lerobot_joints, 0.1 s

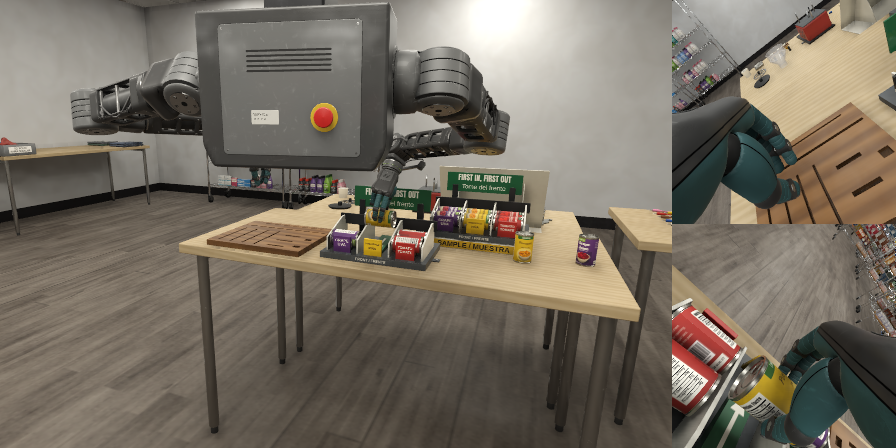R joints 70 27 -84 72 -72 93 50, 505 -96 132, 10 20 -97, -98 18 -7, 46, tips 16 16 125, 23 76 125, 7 76 125, -10 43 55. L joints 46 77 -57 122 51 -51 42, 519 300 222, 10 -4 -99, -97 20 -10, 16, tips 15 -31 125, 24 -62 126, 6 -62 126, -10 -40 66. Torso joints 397. Base. Camera -834 -244 431, 95 21 -24, 21 -98 0
{"right_j1.pos": 70.3, "right_j2.pos": 26.8, "right_j3.pos": -84.0, "right_j4.pos": 72.3, "right_j5.pos": -72.4, "right_j6.pos": 92.6, "right_j7.pos": 49.8, "right_grip.pos": 48, "right_thumb_x.pos": 16.0, "right_thumb_y.pos": 15.5, "right_thumb_z.pos": 124.6, "right_index_x.pos": 23.4, "right_index_y.pos": 76.4, "right_index_z.pos": 125.4, "right_middle_x.pos": 7.1, "right_middle_y.pos": 75.9, "right_middle_z.pos": 125.3, "right_ring_x.pos": -10.2, "right_ring_y.pos": 43.1, "right_ring_z.pos": 55.3, "left_j1.pos": 46.4, "left_j2.pos": 76.8, "left_j3.pos": -57.1, "left_j4.pos": 121.9, "left_j5.pos": 50.7, "left_j6.pos": -50.7, "left_j7.pos": 41.7, "left_grip.pos": 17, "left_thumb_x.pos": 14.6, "left_thumb_y.pos": -31.3, "left_thumb_z.pos": 124.8, "left_index_x.pos": 24.0, "left_index_y.pos": -62.3, "left_index_z.pos": 125.8, "left_middle_x.pos": 5.9, "left_middle_y.pos": -62.2, "left_middle_z.pos": 125.5, "left_ring_x.pos": -9.8, "left_ring_y.pos": -40.3, "left_ring_z.pos": 65.7, "t1.pos": 396.8, "forward.pos": 0.0, "left.pos": 0.0, "turn_left.pos": 0.0}

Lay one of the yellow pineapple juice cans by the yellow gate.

{"right_j1.pos": 69.5, "right_j2.pos": 26.1, "right_j3.pos": -84.5, "right_j4.pos": 71.1, "right_j5.pos": -73.0, "right_j6.pos": 92.1, "right_j7.pos": 48.5, "right_grip.pos": 32, "right_thumb_x.pos": 20.1, "right_thumb_y.pos": 63.5, "right_thumb_z.pos": 105.6, "right_index_x.pos": 21.4, "right_index_y.pos": 51.0, "right_index_z.pos": 119.1, "right_middle_x.pos": 6.0, "right_middle_y.pos": 52.1, "right_middle_z.pos": 116.3, "right_ring_x.pos": -10.1, "right_ring_y.pos": 43.2, "right_ring_z.pos": 55.2, "left_j1.pos": 46.4, "left_j2.pos": 76.8, "left_j3.pos": -57.1, "left_j4.pos": 121.9, "left_j5.pos": 50.6, "left_j6.pos": -50.7, "left_j7.pos": 41.8, "left_grip.pos": 17, "left_thumb_x.pos": 14.7, "left_thumb_y.pos": -31.1, "left_thumb_z.pos": 124.8, "left_index_x.pos": 24.0, "left_index_y.pos": -62.3, "left_index_z.pos": 125.8, "left_middle_x.pos": 5.9, "left_middle_y.pos": -62.2, "left_middle_z.pos": 125.5, "left_ring_x.pos": -9.9, "left_ring_y.pos": -40.7, "left_ring_z.pos": 65.8, "t1.pos": 396.8, "forward.pos": 0.0, "left.pos": 0.0, "turn_left.pos": 0.0}
